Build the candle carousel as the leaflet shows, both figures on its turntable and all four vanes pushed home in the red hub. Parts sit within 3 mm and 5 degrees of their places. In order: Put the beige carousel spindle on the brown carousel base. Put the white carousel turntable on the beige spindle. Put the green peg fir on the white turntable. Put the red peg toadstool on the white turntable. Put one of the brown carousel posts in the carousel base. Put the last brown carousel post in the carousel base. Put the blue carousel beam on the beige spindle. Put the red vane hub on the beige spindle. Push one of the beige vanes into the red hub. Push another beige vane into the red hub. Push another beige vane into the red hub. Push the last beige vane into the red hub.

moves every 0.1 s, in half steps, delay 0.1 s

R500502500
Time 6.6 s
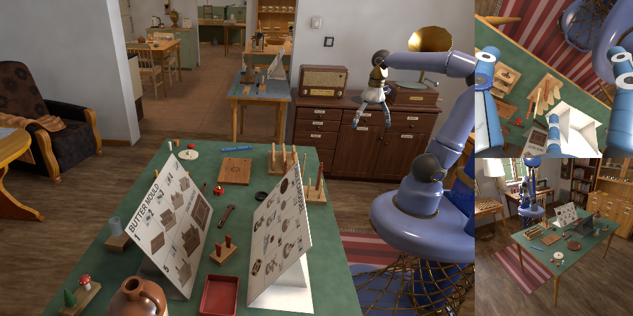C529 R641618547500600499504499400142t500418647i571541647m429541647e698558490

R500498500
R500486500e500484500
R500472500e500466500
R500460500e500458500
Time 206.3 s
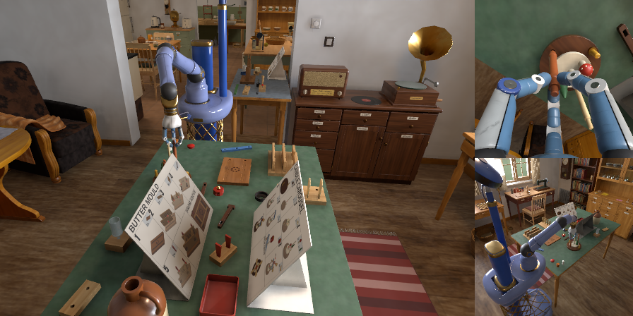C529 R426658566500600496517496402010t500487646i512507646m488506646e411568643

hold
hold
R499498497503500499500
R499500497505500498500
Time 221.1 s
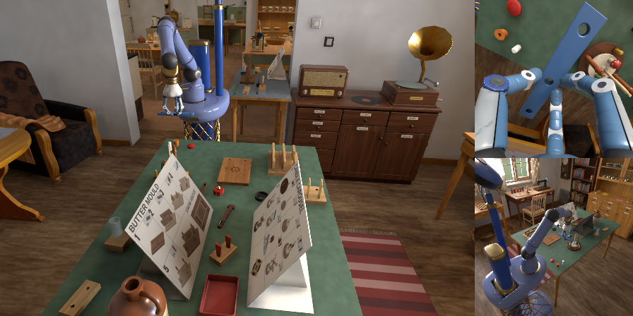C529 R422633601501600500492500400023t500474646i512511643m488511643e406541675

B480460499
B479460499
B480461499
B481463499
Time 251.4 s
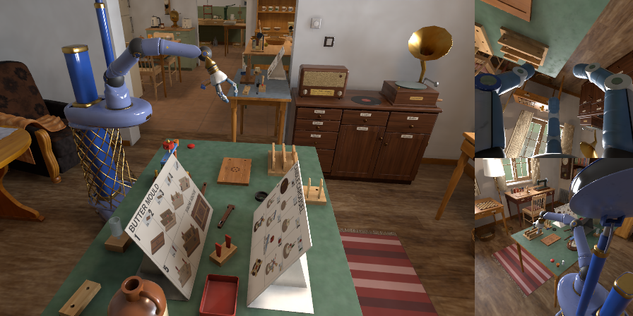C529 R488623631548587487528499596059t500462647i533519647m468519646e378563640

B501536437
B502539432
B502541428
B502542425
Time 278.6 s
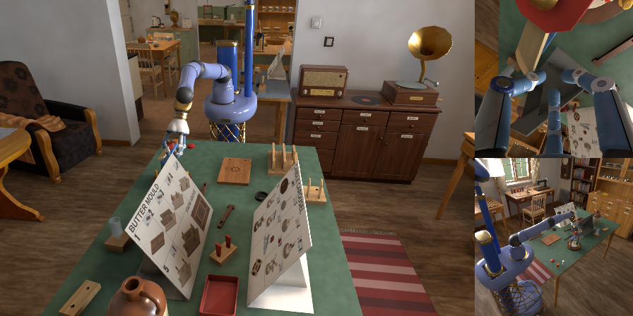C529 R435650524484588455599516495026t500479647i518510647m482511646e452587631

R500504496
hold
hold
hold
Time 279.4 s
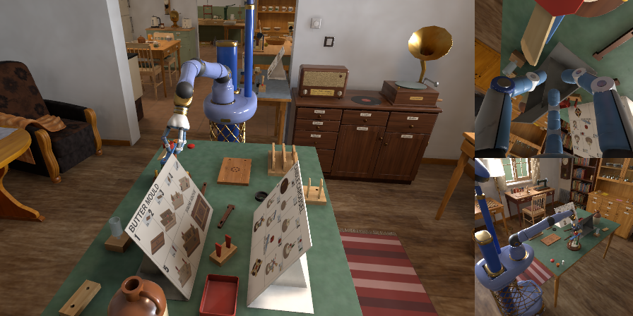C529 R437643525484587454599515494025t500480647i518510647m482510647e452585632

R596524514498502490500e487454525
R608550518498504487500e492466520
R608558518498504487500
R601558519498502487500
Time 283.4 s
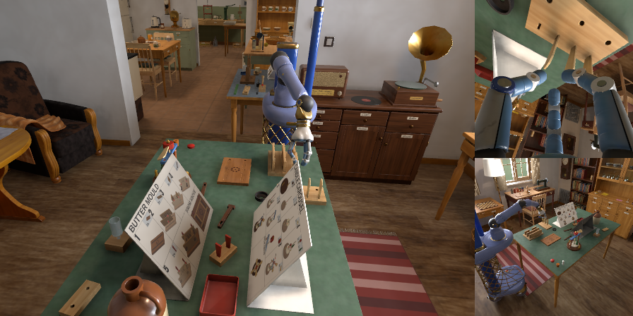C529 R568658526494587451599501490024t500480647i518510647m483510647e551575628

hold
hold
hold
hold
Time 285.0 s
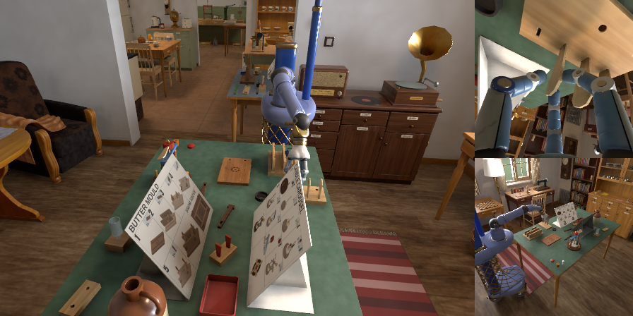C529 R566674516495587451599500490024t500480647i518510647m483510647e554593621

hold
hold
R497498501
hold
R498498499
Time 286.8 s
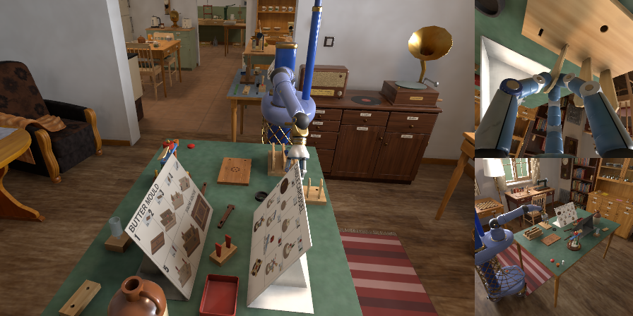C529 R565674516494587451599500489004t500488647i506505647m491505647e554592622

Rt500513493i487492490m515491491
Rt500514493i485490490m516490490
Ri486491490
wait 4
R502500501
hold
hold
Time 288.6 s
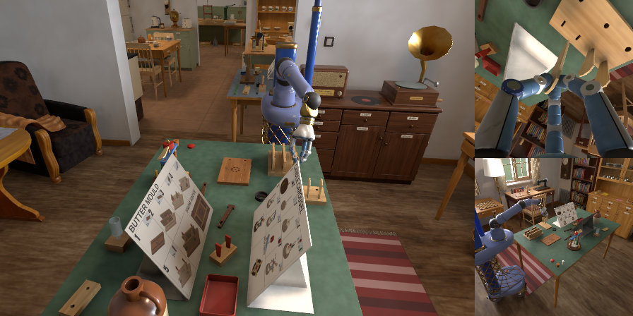C529 R565651520477587457597525499000t500489646i506504646m494504646e562580624

R504494531523482559500
R502500530525482560500
R504504531525484560500
R504506531523484559500
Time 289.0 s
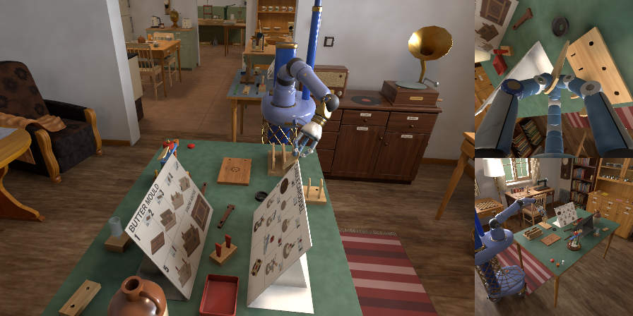C529 R565648527445577466576562519000t500489646i506504646m494504646e574581623

R501506532522482561500
R501506532522482561500
R501506532521484559500
R502506530521484554500
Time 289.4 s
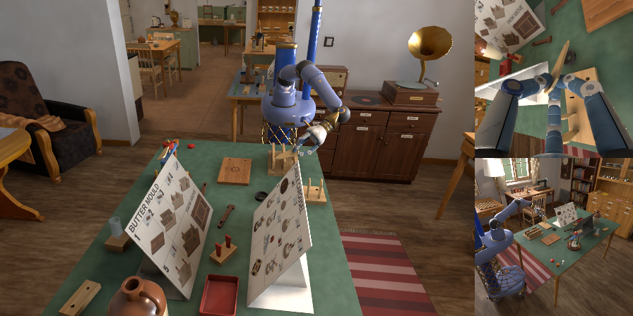C529 R564648534421552468539583540000t500489646i506504646m494504646e586583623

R501504523518488543500
R501504516511492531500e514516498
R500502509505496516500
hold
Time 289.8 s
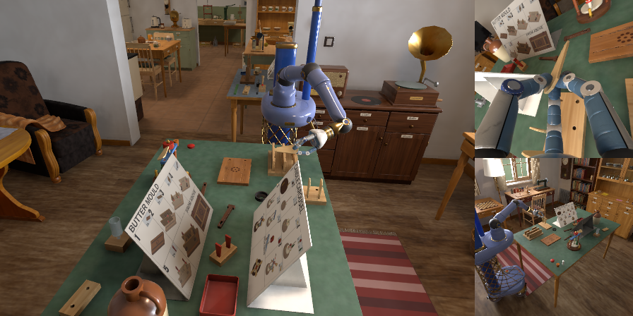C529 R565648539411529465507585553000t500489646i506504646m494504646e592586623

R498500499
hold
hold
hold
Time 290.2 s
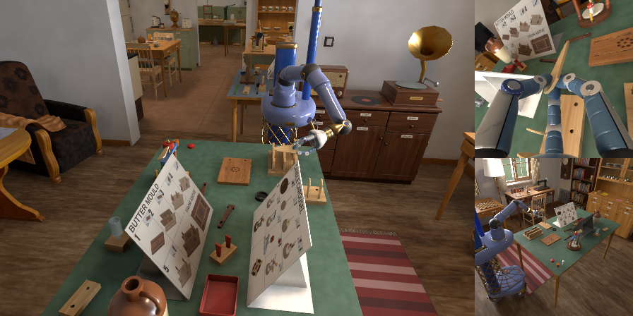C529 R564648540410527465504585553000t500489646i506504646m494504646e592587623

B501498500
B501492500
B501483500
B502474500
B502466500
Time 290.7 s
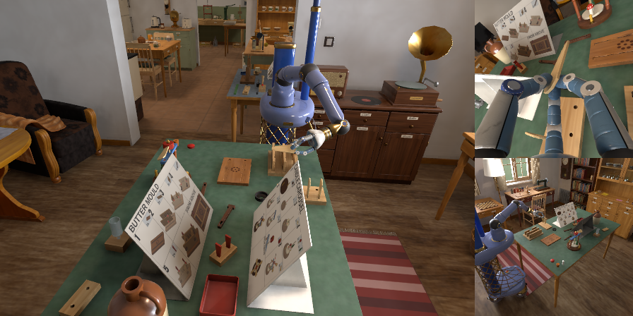C529 R561648540410527465504585553000t500489646i506504646m494504646e588587623

B503458500
B503452500
B504447500
B505442499
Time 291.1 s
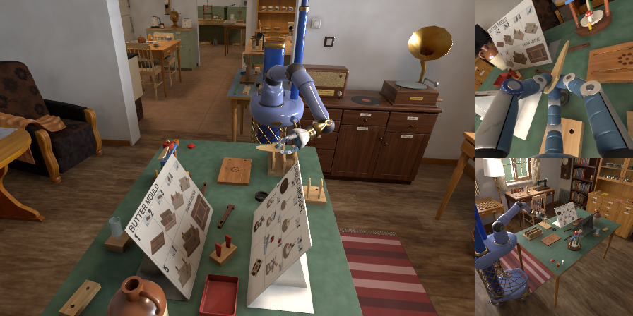C529 R543648542410527465505585553000t500489646i506504646m494504646e571587625

B505438498
B504436494
B505435492
B505436492
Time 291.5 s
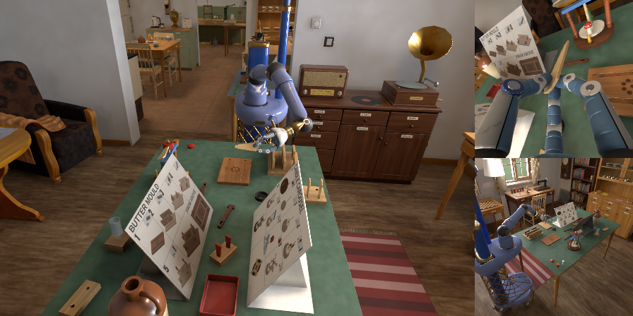C529 R518648544411527464504585553000t500489646i506504646m494504646e545587627

B506437491
B506442491
B507447489
B507453490
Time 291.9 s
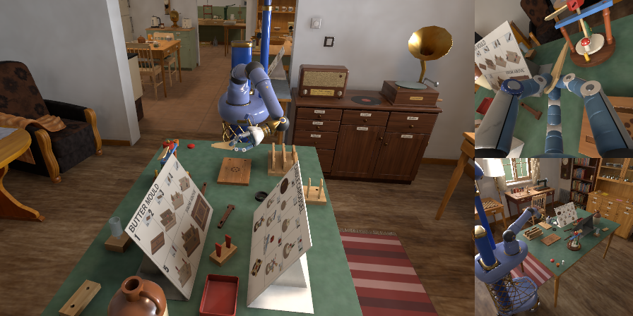C529 R493648546411527464504585553000t500489646i506504646m494504646e519587629

B508461488
B506470490
B505479492
B503490496
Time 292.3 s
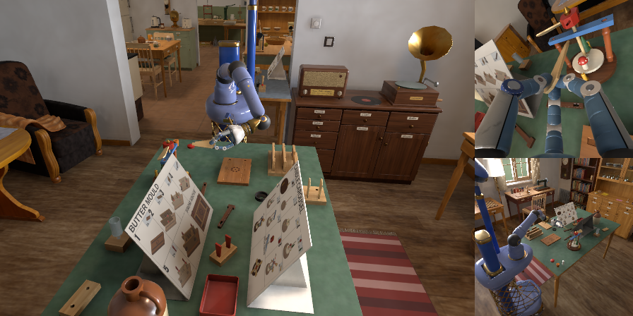C529 R472647547410527465505585553000t500489646i506504646m494504646e501587629

hold
hold
hold
hold
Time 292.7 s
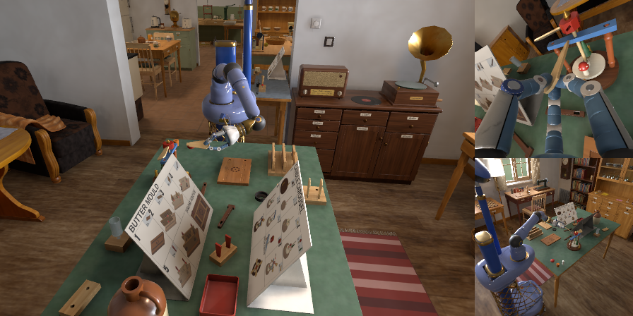C529 R468648546410527466505585553000t500489646i506504646m494504646e499590628

hold
hold
hold
hold
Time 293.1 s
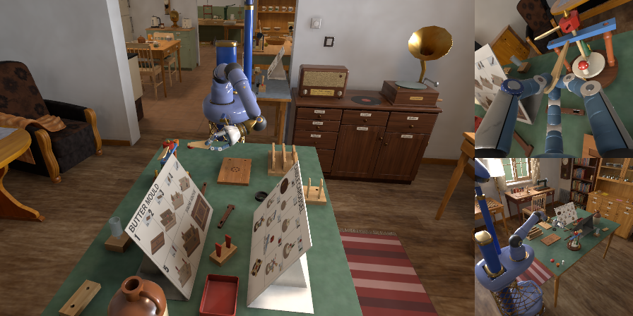C529 R469648546410527465505585553000t500489646i506504646m494504646e499590628

R491502491496496507500
R479502489495490513500
R465508493497492510500
R456514497
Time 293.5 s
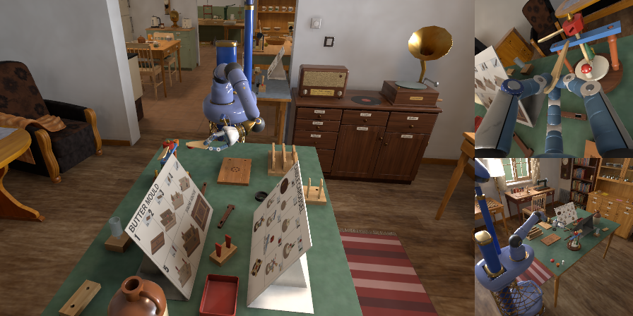C529 R466648545410522462499586552000t500489646i506504646m494504646e499589628

R458516498
R464514499
R480508499
hold
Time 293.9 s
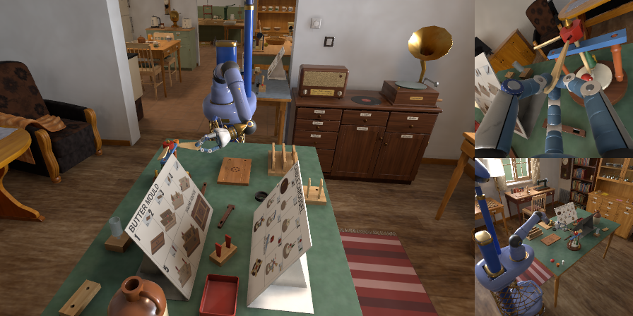C529 R457650546410520461497586551000t500489646i506504646m494504646e495588628

hold
R503504495
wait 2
R503506495
R504508493
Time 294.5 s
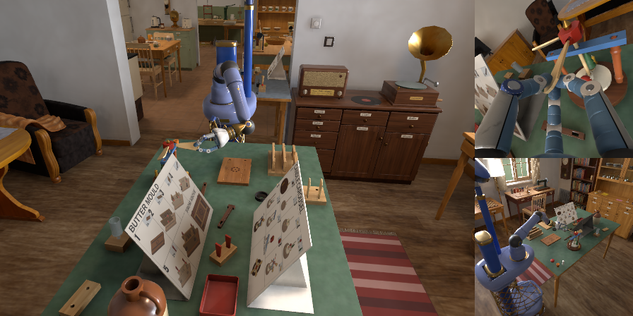C529 R456650546410520461497586551000t500489646i506504646m494504646e494587628

hold
hold
hold
R497502496498500499500
R493502496496500500500
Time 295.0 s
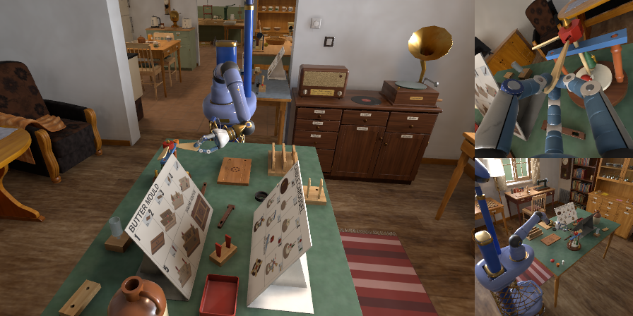C529 R456651546410520461497586551000t500489646i506504646m494504646e494588628

R491502495
R491504495
hold
hold
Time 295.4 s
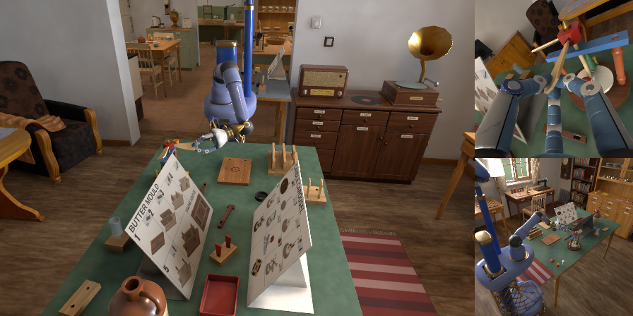C529 R454650546410520460497587549000t500489646i506504646m494504646e493587628

hold
R501502498
R498502499
R497500496
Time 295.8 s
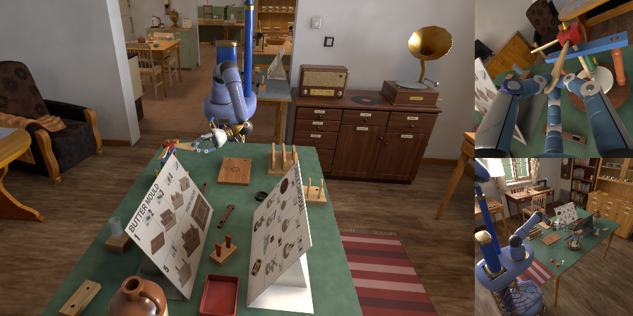C529 R453650546410520460497587549000t500489646i506504646m494504646e493587628

R496500495
R498504495
R500506496
hold
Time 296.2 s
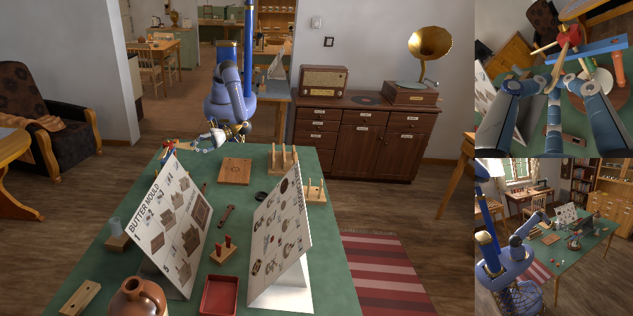C529 R452650546410520460497587549000t500489646i506504646m494504646e493586628

R501502498
R500502496
hold
R500504496
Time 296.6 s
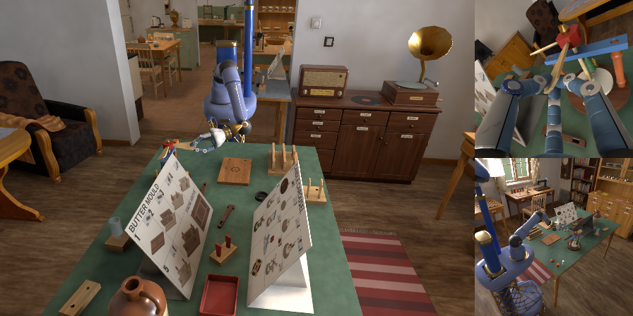C529 R452650546410520460497587549000t500489646i506504646m494504646e492586628

R499506497
R497504496
R496504495
R491502495
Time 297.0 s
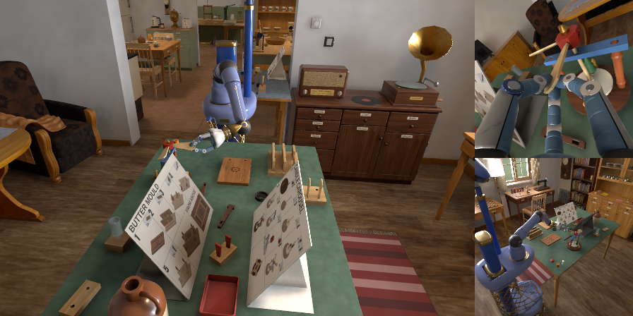C529 R451650546410520460497587549000t500489646i506504646m494504646e492586628

R488504496
R494508499500498504500
R500510500501498507500
R503512499502498510500
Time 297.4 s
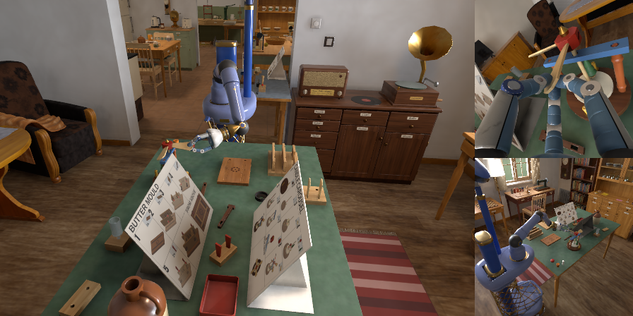C529 R449651547410518460495587549000t500489646i506504646m494504646e491586628

R502512496502496510500
hold
R504506497501500503500
hold
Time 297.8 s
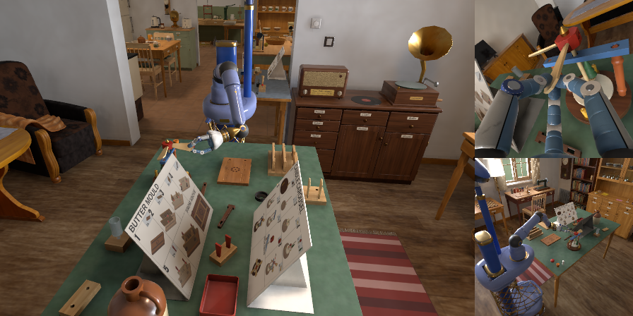C529 R449652547410514458490586550000t500489646i506504646m494504646e493588628

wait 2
Rt500510495i489493493m511493493
R505504496t500503499i496498498m504497498
Rt500499500i501500500m499500500
R504506497t500499500i501501500m499501500e483484502
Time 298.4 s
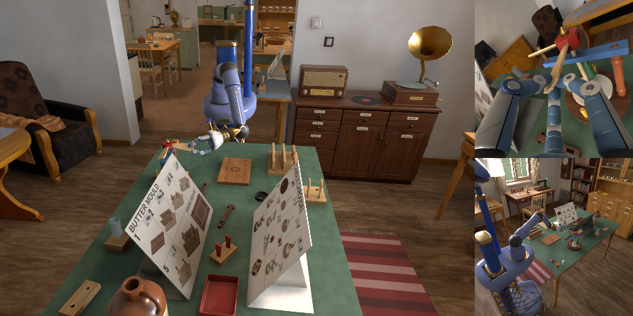C529 R449652547410513458490586550001t500489647i506505646m494504646e493588627

R504508497t500499499i501501499m499501499
Rt500498499i502501499m498501499
R505504496t500495499i506503500m494503500
R504504497t500491500i509505501m490505501
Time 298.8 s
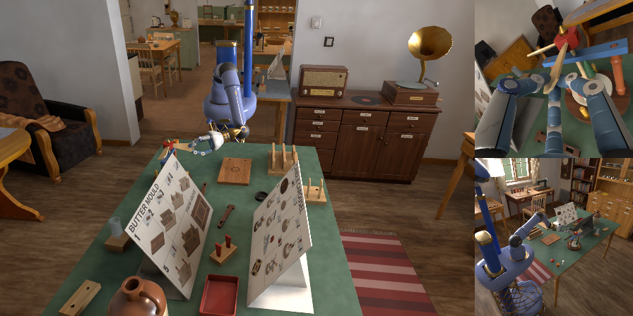C529 R450652547410513458490586550007t500486646i508506645m492506645e492589627

Rt500494500i508504501
Ri506502501
R505504496
R523504494
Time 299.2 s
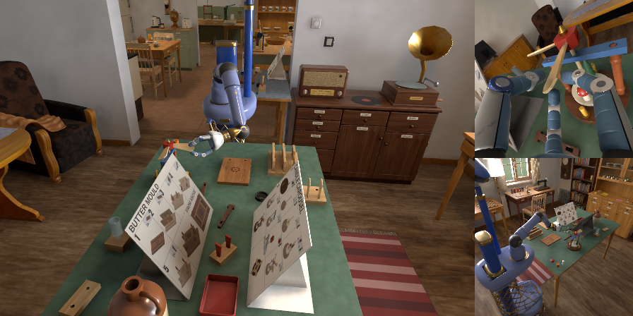C529 R450653547410513458490586550024t500479646i516510646m483510646e492589627

R541504494499500497500m499500500
R542498502496504487500
R532492508490508472500
R518486514486512457500
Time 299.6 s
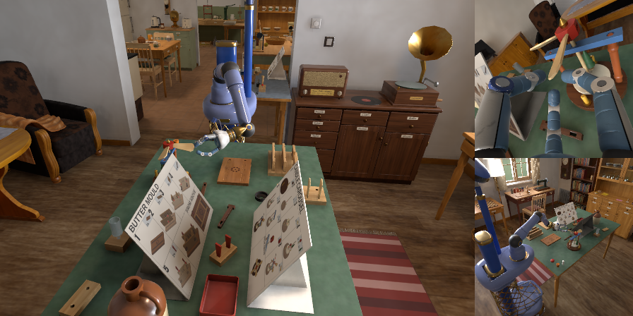C529 R457652548411519460497588548025t500479646i518510647m482511647e495588628

R505484521483516446500
R499482524482516443500
R492484523482516443500
R481492524481516441500e416414549
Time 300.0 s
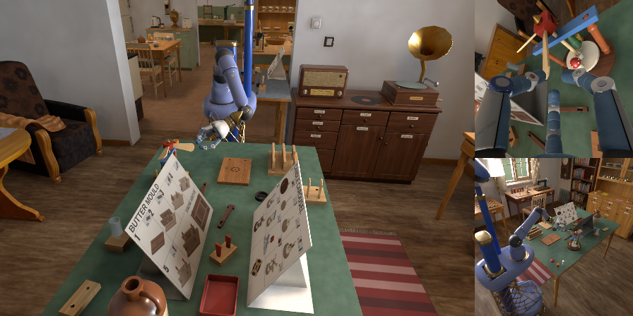C529 R458649554420547464536587534026t500479646i518510647m482511647e488573633

R467498524481516441500e406420555
R452504518483516442500
R449510507486514445500
R466508475489510460500
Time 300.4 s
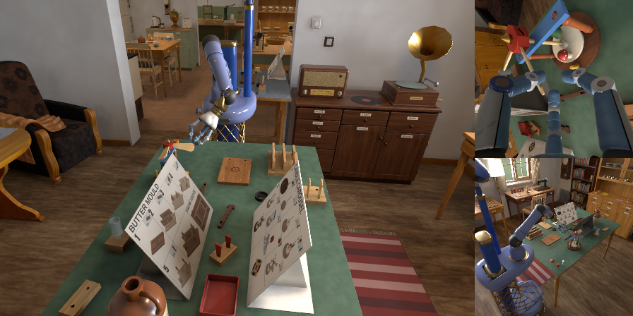C529 R450649559442573464573566516026t500479646i518510647m482511647e471559641

R489504444492506476500
R500504430494506481500
R499504429494504481500
R492502433493504478500
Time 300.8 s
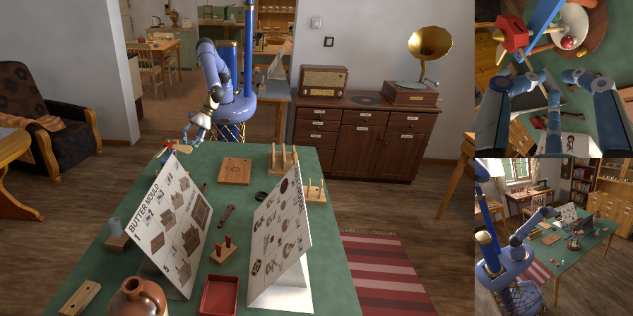C529 R448650548455581462585551508026t500479646i518510647m482511647e464562641

R486502436491506477500
R480502442491506477500
R479502450492504480500
R474504459493504483500
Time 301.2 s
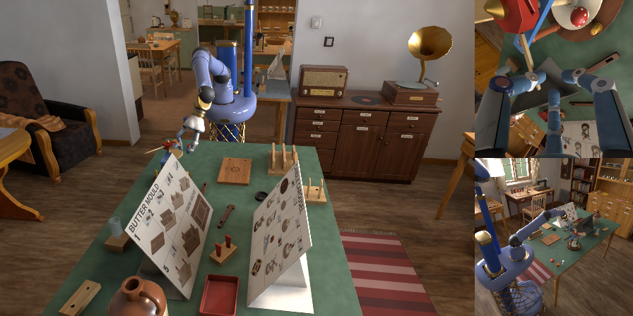C529 R445650535467586460593536502026t500479646i518510647m482511647e459572636

R476504465492504485500
R476504469493504487500
R475504474495504488500
R479504475497502489500
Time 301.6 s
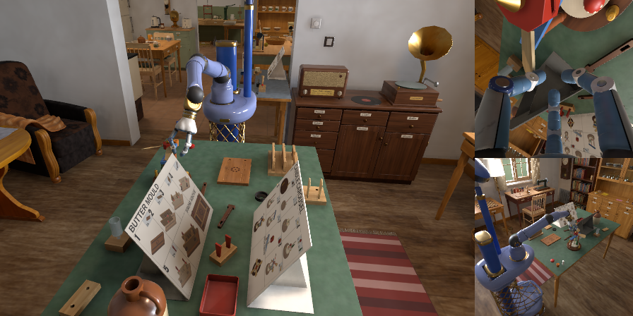C529 R440650529476587457597526497026t500479646i518510647m482511647e455580633

R480504478496502491500
R479502480496502491500
R481502481496502491500
R489504487498502495500
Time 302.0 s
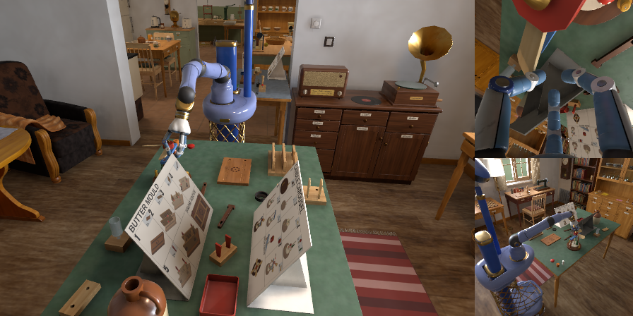C529 R435650525482587455598518495026t500479646i518510647m482511647e453586632

R497504492
hold
hold
R505478494t500501500i498499499m502499499
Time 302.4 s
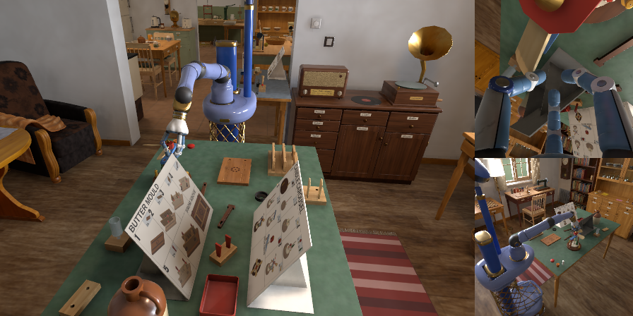C529 R434650524483588455598516494026t500479646i518510647m482511647e452588631

R513456496498500499500t500505498i493496497m507496497
R540458501499500497500t500501500i498499499m502499499
R568476504498500495500t500505498i494497497m506496497
R593508508497502492500t500498502i503502502m497502502e492454523
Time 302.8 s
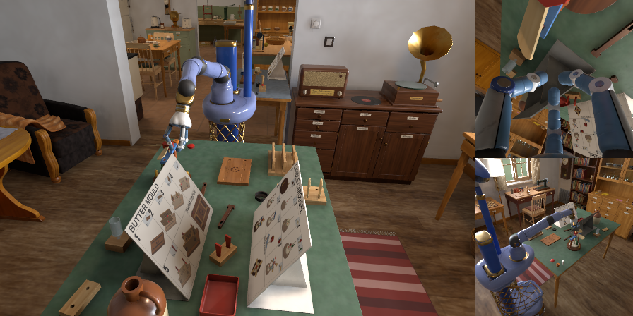C529 R440642525484587454599515494018t500482645i514508645m486508645e453583632

R605536514498504490500t500498501
R610548515498502490500
R610550515498502490500
R607548515498502490500m499500500
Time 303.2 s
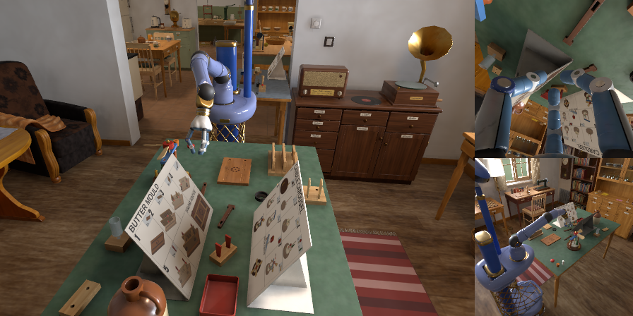C529 R463649528489587452599508491023t500480646i516509647m483510647e458577634

R598546515498502490500
R578536511500502491500
R554524505499500493500
R529514501
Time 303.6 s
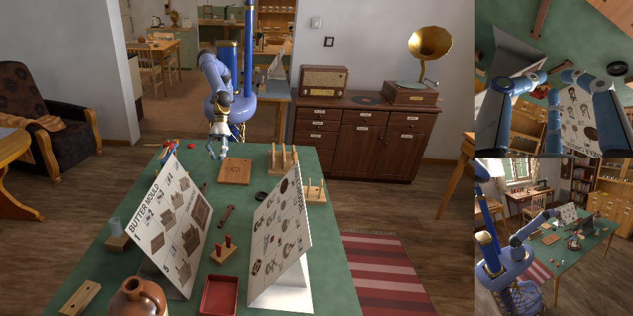C529 R482657532493587451599502489023t500480646i517510647m483510647e465575633

hold
hold
hold
hold
B500504500
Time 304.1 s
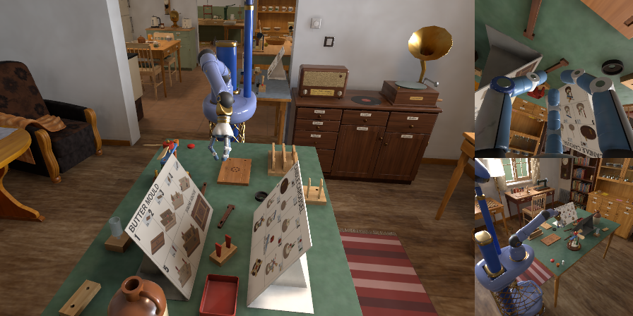C529 R484657533495587450599500490023t500480646i517510647m483510647e466574633

B500510500
B500517501
B500523501
R503504495 B500530500
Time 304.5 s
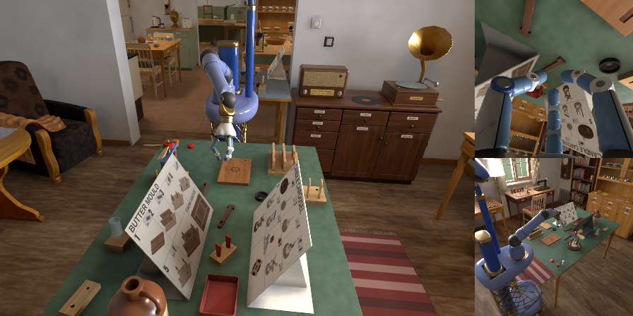C529 R487657532495587451599500490023t500480646i517510647m483510647e471575632

B501536500
B501541501
B501546501
B501550501
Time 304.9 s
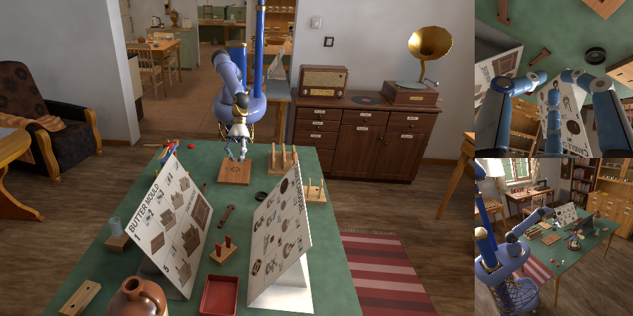C529 R504657530495587450600500490023t500480646i517510647m483510647e486575631

B501552501
B501554501
B501555501
B501555501
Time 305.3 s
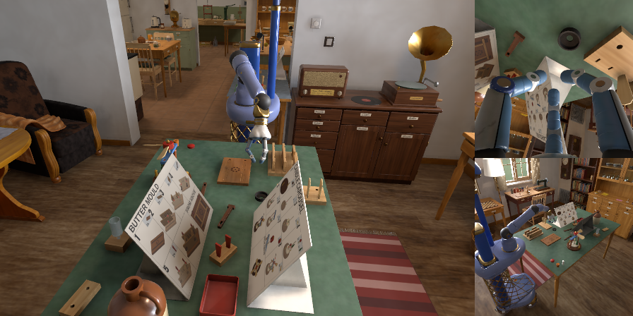C529 R527657528495587450600500491023t500480646i517510647m483510647e509575628

B501554501
B501552501
B500549501
B501549505
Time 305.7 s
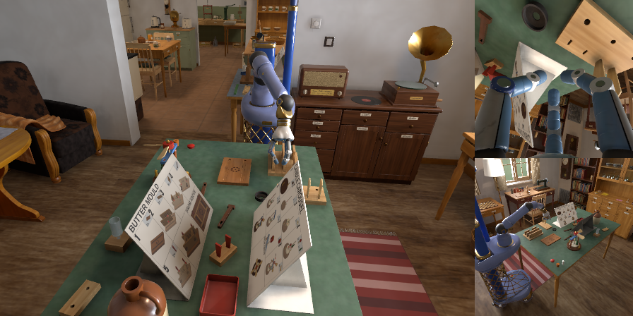C529 R551657526494587450599501490023t500480646i517510647m483510647e532575626

B503542501
B503535499
B502529500
B501524501
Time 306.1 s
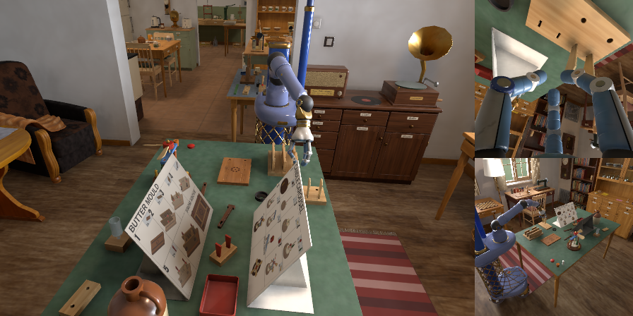C529 R571657524495587450600501491023t500480646i517510647m483510647e550577623

B501517501
B501510500
hold
hold
